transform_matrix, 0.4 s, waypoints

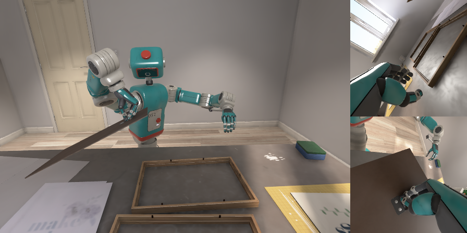R 371 -310 216, -8 -25 -97, 30 92 -26, 0, tips 12 30 80, 13 31 82, 3 26 79, -8 27 78, -17 30 72. L 502 35 102, 24 -34 -91, -52 74 -42, 27, tips 10 -12 82, 13 -49 83, 2 -49 82, -8 -49 81, -18 -50 72. Camera 827 -549 385, -68 66 -32, 70 71 -3
right matrix: -0.951 0.297 -0.082 0.371 0.308 0.919 -0.245 -0.310 0.003 -0.259 -0.966 0.216; gripper: 0.000; thumb: 0.012 0.030 0.080; index: 0.013 0.031 0.082; middle: 0.003 0.026 0.079; ring: -0.008 0.027 0.078; little: -0.017 0.030 0.072
left matrix: -0.820 -0.518 0.243 0.502 -0.572 0.744 -0.344 0.035 -0.003 -0.421 -0.907 0.102; gripper: 0.027; thumb: 0.010 -0.012 0.082; index: 0.013 -0.049 0.083; middle: 0.002 -0.049 0.082; ring: -0.008 -0.049 0.081; little: -0.018 -0.050 0.072

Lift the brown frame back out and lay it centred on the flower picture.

right matrix: -0.994 -0.112 0.008 0.356 -0.104 0.891 -0.442 -0.359 0.043 -0.440 -0.897 0.187; thumb: 0.009 0.055 0.062; index: 0.012 0.012 0.070; middle: 0.004 0.024 0.077; ring: -0.006 0.022 0.075
left matrix: -0.819 -0.519 0.243 0.502 -0.573 0.744 -0.344 0.035 -0.003 -0.421 -0.907 0.101
